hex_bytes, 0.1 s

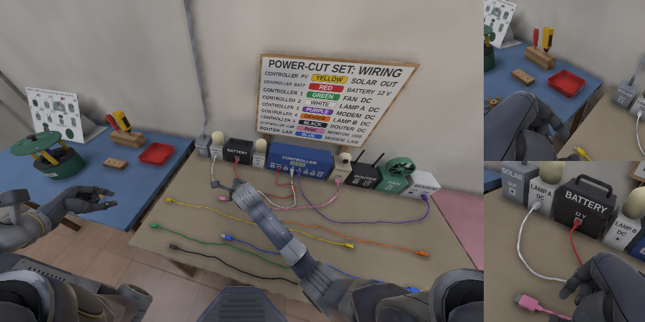R -47 610 385, -34 94 7, 20 0 98, 12, tips 15 28 124, 15 66 126, 6 44 75, -10 40 66, -22 39 59. L -382 411 247, 56 70 45, 62 0 -78, 12, tips 15 -28 125, 15 -66 125, 6 -44 75, -10 -40 66, -22 -39 59. Base. Head 0 46. Camera 673, 0 72 70, 100 0 0

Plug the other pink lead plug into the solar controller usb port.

8528188937F780281DDFA800800800800800800800800800800800800800800800800800800800800800E0B800800800800800800800800800800800800800800800800800800800800
